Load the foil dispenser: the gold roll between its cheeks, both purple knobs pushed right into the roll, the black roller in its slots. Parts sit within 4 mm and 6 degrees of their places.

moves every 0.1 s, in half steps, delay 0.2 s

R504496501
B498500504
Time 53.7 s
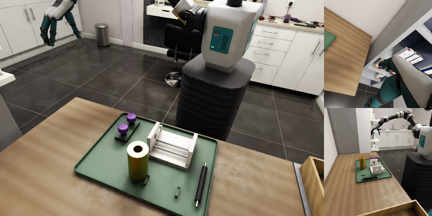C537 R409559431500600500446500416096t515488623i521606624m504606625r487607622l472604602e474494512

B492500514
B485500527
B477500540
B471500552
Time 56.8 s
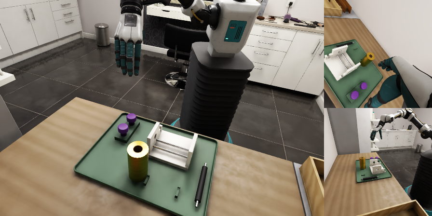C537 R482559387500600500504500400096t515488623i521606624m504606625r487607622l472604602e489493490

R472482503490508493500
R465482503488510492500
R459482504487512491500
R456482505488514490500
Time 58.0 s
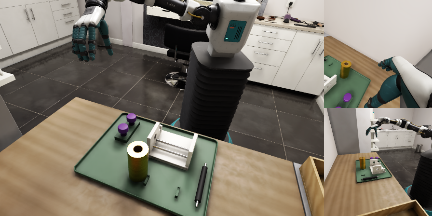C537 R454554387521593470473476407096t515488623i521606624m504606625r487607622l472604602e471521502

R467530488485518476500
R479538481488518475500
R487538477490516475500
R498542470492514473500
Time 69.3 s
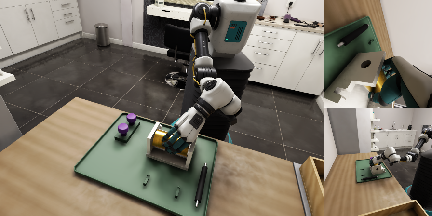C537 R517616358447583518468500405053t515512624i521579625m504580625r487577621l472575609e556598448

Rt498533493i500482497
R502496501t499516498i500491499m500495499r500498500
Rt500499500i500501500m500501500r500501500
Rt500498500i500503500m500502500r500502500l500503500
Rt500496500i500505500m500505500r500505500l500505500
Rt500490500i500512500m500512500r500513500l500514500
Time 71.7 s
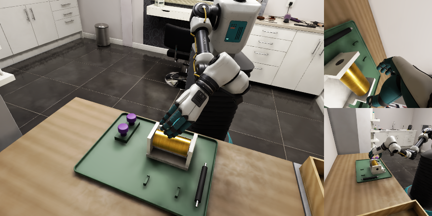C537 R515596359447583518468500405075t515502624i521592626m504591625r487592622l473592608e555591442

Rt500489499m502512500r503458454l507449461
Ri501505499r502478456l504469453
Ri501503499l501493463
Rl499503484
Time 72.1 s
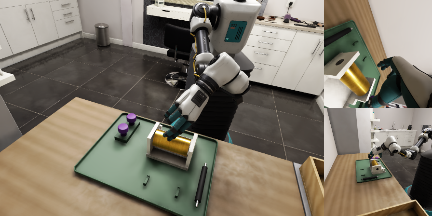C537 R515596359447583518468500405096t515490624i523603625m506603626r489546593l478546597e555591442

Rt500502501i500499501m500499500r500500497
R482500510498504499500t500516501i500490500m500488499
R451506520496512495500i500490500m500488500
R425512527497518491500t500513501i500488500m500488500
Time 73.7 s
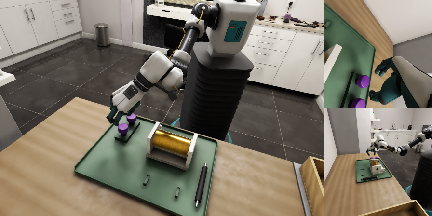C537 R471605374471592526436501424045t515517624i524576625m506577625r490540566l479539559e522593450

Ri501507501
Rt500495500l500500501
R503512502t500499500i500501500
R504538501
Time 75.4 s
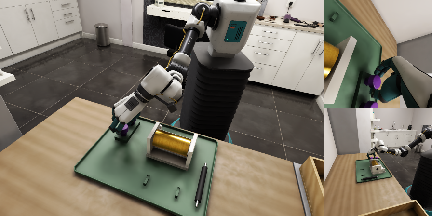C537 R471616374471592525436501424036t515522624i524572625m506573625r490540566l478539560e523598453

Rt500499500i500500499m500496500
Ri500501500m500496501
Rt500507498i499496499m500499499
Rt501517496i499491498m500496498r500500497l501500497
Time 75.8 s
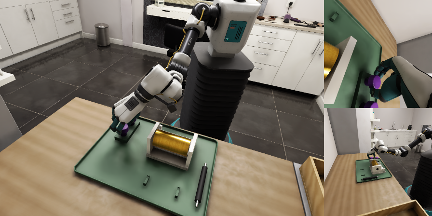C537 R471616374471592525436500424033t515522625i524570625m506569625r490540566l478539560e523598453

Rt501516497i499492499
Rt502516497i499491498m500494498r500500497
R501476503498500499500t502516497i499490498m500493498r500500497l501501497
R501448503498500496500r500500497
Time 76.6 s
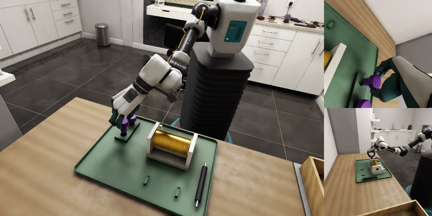C537 R472609374476595522436502423030t515524624i524569626m506569625r490540561l479540555e521595452

R502498504482494466500t502519495i498489497m500492497l500501498
R503500502483494465500t502521494i498488497m500491497r500501498
R503500502481494463500t503523493i498487496m500490496
R503500502481494463500r499501499l500501499
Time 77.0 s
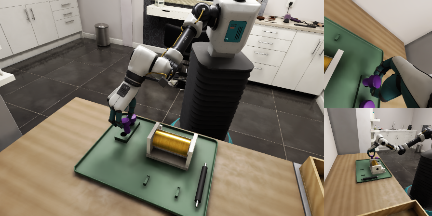C537 R473609374499600509440507420029t515524624i524569626m506569625r490541558l479540552e511594457

R503500502480494465500
R503500502480496465500
R505502503481496463500r500501499
R503502502481494463500
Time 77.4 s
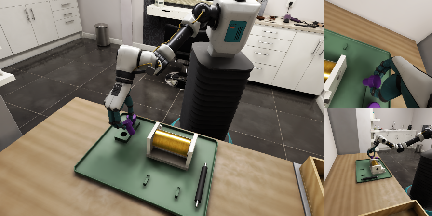C537 R474609374524597496446510416029t515525624i524568625m507568625r490542557l478542551e499592466

R503502502480494465500
R503504502482494466500
R503506502481494463500
R504504501480494465500
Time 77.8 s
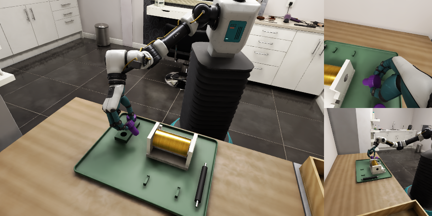C537 R476610373548586484452511413029t515525624i524568625m507568625r490542556l478542551e490589476

R503504502482496466500
R505504503483496465500
R506504502481494463500
R506504502480494465500
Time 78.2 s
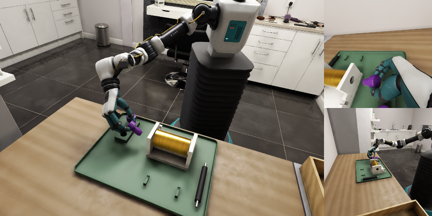C537 R477612373569569476458510410029t515525624i524568625m507568625r490542556l478542551e485586482

R507506500482496466500
R510508499482496466500
R518512498486496474500
R528516494491496485500
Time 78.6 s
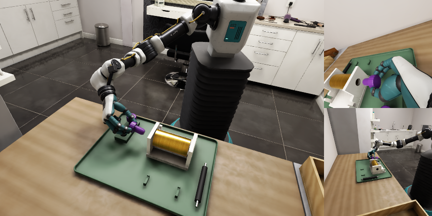C537 R478613372584546471464507407029t515525624i524568625m507568625r490542556l478542551e484585481

R525512495
R516504498
R505498503
hold
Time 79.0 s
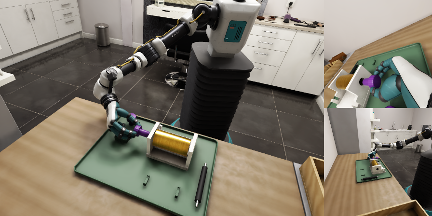C537 R482616371589535470467505406029t515525624i524568625m507568625r490542556l478542551e487588478

hold
R506496502498502499500
R510496499499502497500
R516496498499502497500
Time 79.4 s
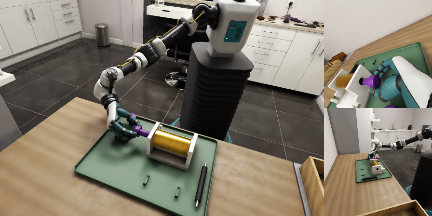C537 R483616371589535470466505406029t515525624i524568625m507568625r490542556l478542551e488588478

R518494498
R517494497514500493500
R511496495542500484500
R508496496559500479500t504523494m499491497r500501500
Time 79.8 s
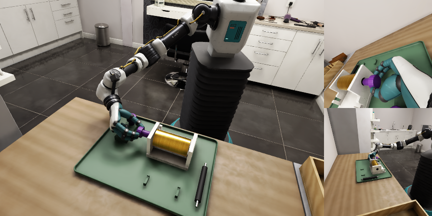C537 R485616370589534470465507406029t515525624i524568625m507568625r490542556l478542551e488589479

R505496496565502478500
R507496500531502489500
R511494502480500508500
R510496507445498521500
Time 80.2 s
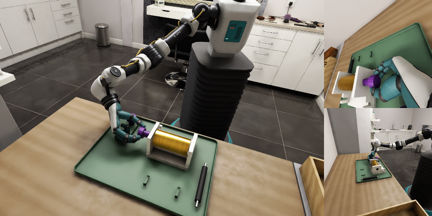C537 R486616369594529481469547417029t515524624i524568625m506568625r490543556l478542551e492586469

R511494505433500525500
R511496502463502512500
R510496499516500494500
R511496495554500480500
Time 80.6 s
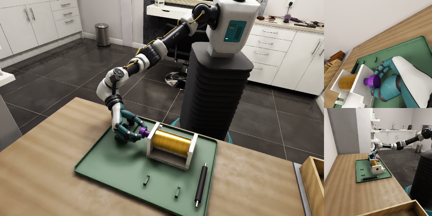C537 R487616369590534471465512407029t516524625i524569625m506568625r490543556l478542551e489590477

R509498494569500476500
R509498497554500480500
R507496500525500490500
R505496503508500498500
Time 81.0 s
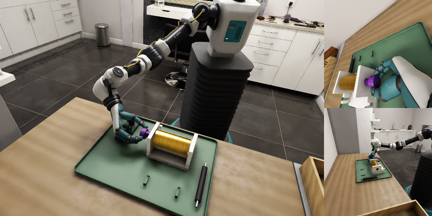C537 R488616368594529482470547417029t515524625i524568625m506568625r490543556l478542551e492587470

hold
hold
R506496502484500506500
R508494503457496515500
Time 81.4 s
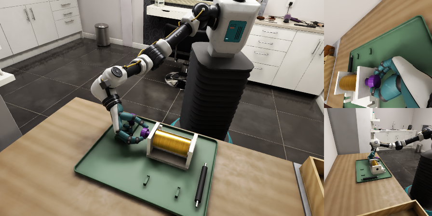C537 R489616368595528484471553420029t515524625i524568625m506568625r490543556l478542551e494585465

R509494504438496521500
R509494504431498524500
R509496504466500511500
R507498500519502493500
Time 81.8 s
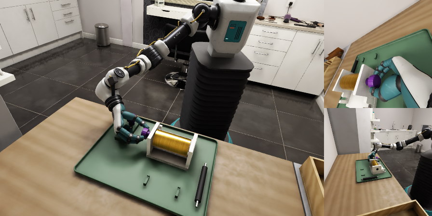C537 R489616368591533476468522408029t516524625i524569625m506568625r490543556l478542551e491589473

R509498497554502480500t501523493
R509498494568502478500
R509496497538500487500
R511494502484500506500
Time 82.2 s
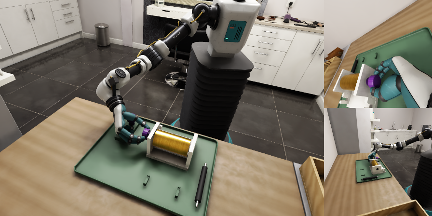C537 R490616367593531480469536412029t515525625i524569625m506568625r490543556l478542551e492589473

R512496508446500520500
R512494508434500524500
R509496504466500511500
R508498498519500493500
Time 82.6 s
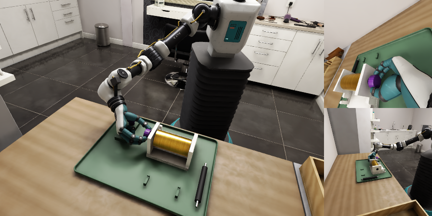C537 R492616367591533476468521408029t515525625i524569625m506568625r490543556l478542551e492590473

R508496496555500481500
R508498496568500478500
R508498498535500487500
R511496502484500506500
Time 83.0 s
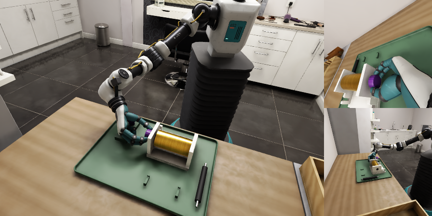C537 R493616367593531480469536412029t514525624i524568625m506568625r490543556l478542551e493590472

R510496507446500520500
R510494507434500524500
R508496506447500518500
hold
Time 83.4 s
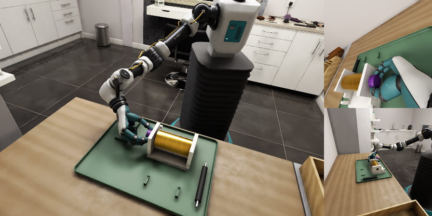C537 R494616366591533476468522408029t515525624i524569625m506568625r490543556l478542551e493591473

R506496502493500503500
hold
Rt503521493
Rt501510498i499494499m500496499
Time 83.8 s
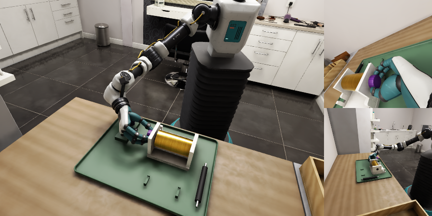C537 R494616366589534470467504406029t515525624i524569625m506568625r490543556l478542551e491593478

Rt500499500i500501500m500501500
Rt500498500i500503500m500503500
Rt500496500i500504500m500504500
Rt500492500i500508500m500508500r500498502l500499501
Ri500510500r500497504l500499503
Rt500496500i500510500m501504500r500498507l500499503
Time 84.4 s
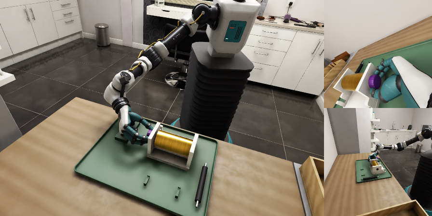C537 R494616366589534470467504406035t515521624i524571625m506572625r490543556l478542551e491593478

Ri500508500l501499506
R491484506r500500503l500500504
R470464513r500500502
R460448521500496507500i500497501r500500502l500500502
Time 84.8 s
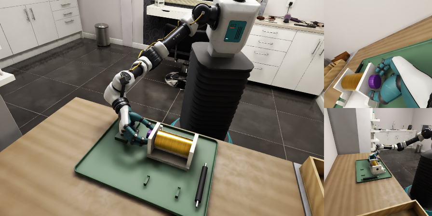C537 R494616366589534470467504406048t515516624i523581625m506577625r490541563l478540556e491593478

R465444527502492518500i500495500
R476456532505488529500i500495500r500500502
R483474532505488537500
R486486532503486538500l501499501
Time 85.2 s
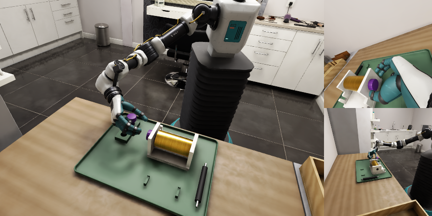C537 R487607371587542474470502405047t515516624i523579625m507577625r490541565l478540559e486587480

R487490530503486538500
R487492530503486538500
R489492531505486537500
R489490531505486537500
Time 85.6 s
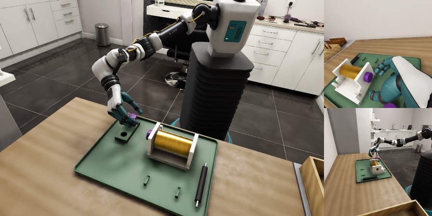C537 R483605377574565484480499402047t515516624i524578625m507577625r490540566l479539560e482582484

R491490532503486538500
R491492532503486538500
R489492531503486538500
R490494529505486537500
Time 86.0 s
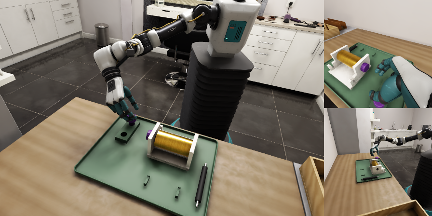C537 R479605384555583493490498401047t515516624i524578625m507577625r490540566l479539560e478579488

R493492529504488534500
R496494521502492526500
hold
R501496506
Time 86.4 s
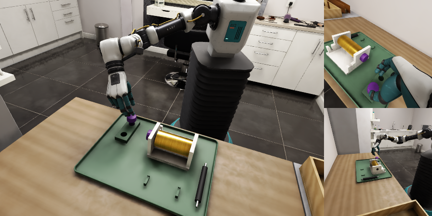C537 R476605390533595500500500400047t515516624i524578625m507577625r490540566l479539560e475575492

hold
hold
R502502501
R502524501
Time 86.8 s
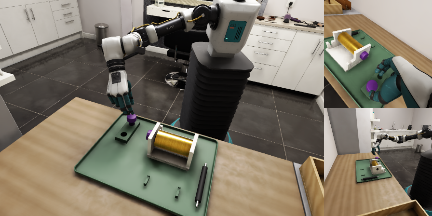C537 R476605390530595500500500400047t515516624i524578625m507577625r490540566l479539560e474573493

R502548501
R503552502
R503540502
R501520503
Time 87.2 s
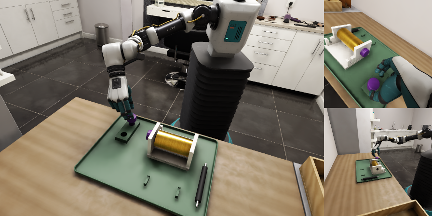C537 R476612390530595500500500400047t515516624i524578625m507577625r490540566l479539560e476576493

hold
hold
hold
Rt500505500i500496500m500496500
hold
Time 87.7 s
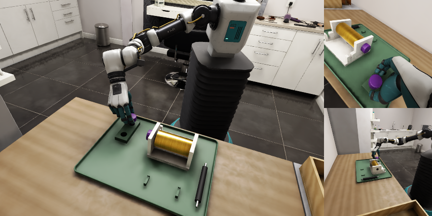C537 R476616390530595500500500400047t515516624i524578625m507577625r490540566l479539560e477579493

Rt500505500i500496500m500496500
Rt500504500i500496500m500496500
Rt500504500i500496500m500496500
Rt500504500i500496500m500496500
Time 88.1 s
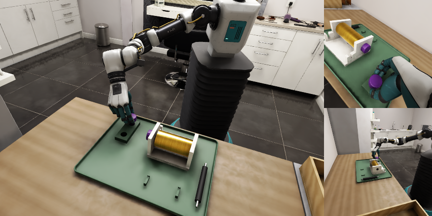C537 R476616390530595500500500400038t515521625i523573625m507573625r490540566l479539560e477579493

Rt500505500i500496500m500496500
Rt500500499i500498500m500501500
Rt501509498i500497499m500497499r500500499l500500499
Rt502517495i499493498m499493497r500500497l500500497
Rt502524493i499490497m499489496
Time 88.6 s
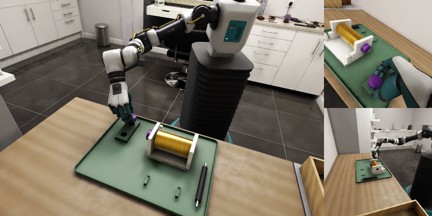C537 R476616390530595500500500400032t515523625i524570625m507570625r490540566l479539560e477579493

Rt502522494r500500497
R503482502i499489497r500500497l501501497
R503458502
R502436494m500490497r500500497
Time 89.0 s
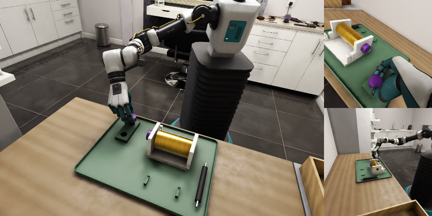C537 R476616390530595500500500400029t515526624i524570625m506569625r490540563l479539557e477579493

R503426478501500498500r500500497l500500498
R503422459
R506426444r500501497l500500498
R505432441
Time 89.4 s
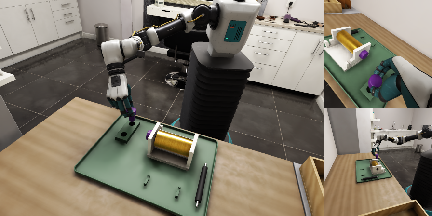C537 R476606388531595500500500400029t515526624i524569625m506569625r490540560l479540554e477577489

R506438447
R504454464r499501499l500501499
R503476485
hold
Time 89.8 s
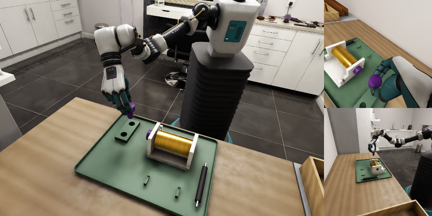C537 R476592376532595501500501400029t515526624i524569625m506569625r490541557l479540552e489579468

R501496503r500501499l500501499
hold
B503501503
B511504510
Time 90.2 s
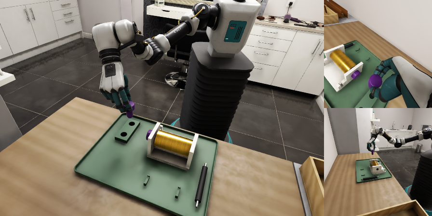C537 R476590374531595501500501400029t515526624i524569625m506569625r490542556l478541551e491578464

B522507519
B531510526
B535512530
B533511528
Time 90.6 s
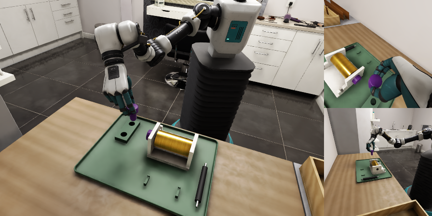C537 R482589368531595501503500400029t515526624i524569625m506569625r490542556l478542551e494578456

B524508521
R497490512 B513504511
hold
hold
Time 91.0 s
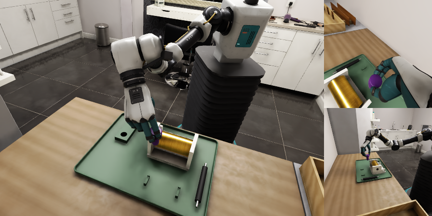C537 R501590343531595505511501401029t515526624i524569625m506569625r490542556l478542551e505578436

hold
hold
hold
hold
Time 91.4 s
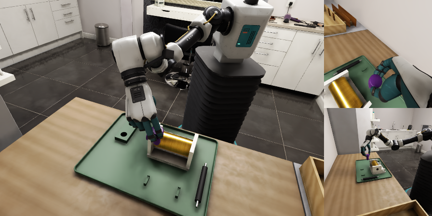C537 R500589345531595504511500401029t515526624i524569625m506569625r490542556l478542551e505578435

hold
hold
hold
hold
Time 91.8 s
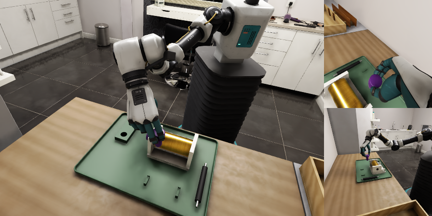C537 R502590343531595504512501401029t515526624i524569625m506569625r490542556l478542551e506578434

R522488500501502513500t501521494i498488497r500501500
R540478498502502526500
R554470495504502534500
R557468494505504537500
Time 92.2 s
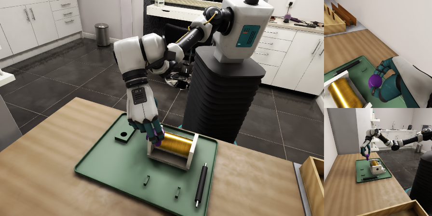C537 R502589344528596504511501401029t515525624i524569625m506569625r490543556l478542551e507578434

R557470494505504537500
R555476496506504538500
R554482498506504538500
R554488498506506538500
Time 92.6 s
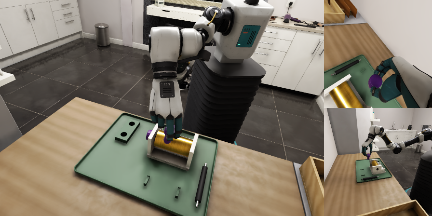C537 R512584342504600507507507400029t514525624i524569625m506569625r490543556l478542551e522582424

R552496498505506539500
R550502500505504539500
R548508503506504538500
R547512502506506538500
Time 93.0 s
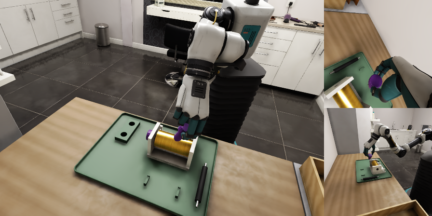C537 R522582341478597512501512401029t514525624i524569625m506569625r490543556l478542551e542583417

R546520504506506538500
R544524505506506538500
R543530507508506539500
R543536507508506539500
